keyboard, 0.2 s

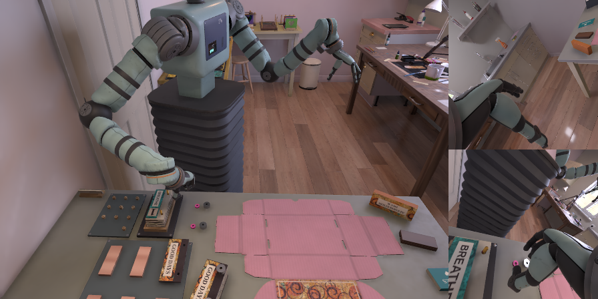R -145 624 665, -9 99 8, 61 0 79, 22, tips 14 14 91, 14 61 92, 5 37 62. L 456 403 1060, 0 100 0, -92 0 40, 81, tips 13 10 103, 18 -89 104, 3 -90 105. Base. Camera 1519, -1 57 82, 100 3 0

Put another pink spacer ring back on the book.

R> d22 f27 w7 i1 q19 j3 x5 thumb -1 -1 0 index 0 -3 0 L> d1
